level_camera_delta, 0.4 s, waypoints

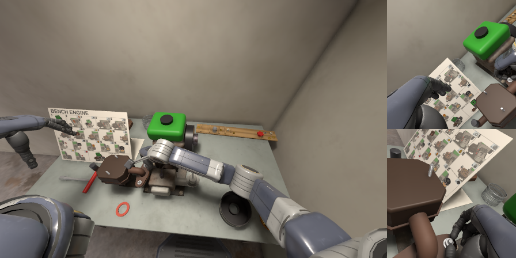R -224 568 292, -20 97 -15, -59 1 81, 2, tips 17 34 106, 19 59 107, 7 44 66, -10 41 59, -22 40 53. L -410 313 219, 0 100 0, -25 0 -97, 96, tips 15 12 123, 21 -106 124, 4 -106 125, -13 -107 122, -28 -104 102. Base. Head 5 47. Camera 675, 0 73 68, 100 0 0

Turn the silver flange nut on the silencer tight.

R498501499500501501503t500498500i500501500m500500501r500499501l501499501 L500500501500500499500 B500500500
